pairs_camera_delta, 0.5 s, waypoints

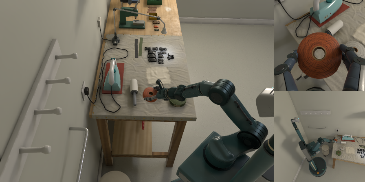R 83 17 1361, -64 3 77, 62 -57 54, 82, tips 0 -49 123, 10 47 123, -10 48 123. Camera 1217, 1 -65 -76

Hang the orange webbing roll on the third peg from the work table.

position x=-73 y=-13 z=-179 rotation rx=+12.3 ry=-22.0 rz=+2.0 grip=-15 thumb thumb_x=+0 thumb_y=+30 thumb_z=-2 index index_x=+0 index_y=-24 index_z=-1 middle middle_x=+0 middle_y=-25 middle_z=-1
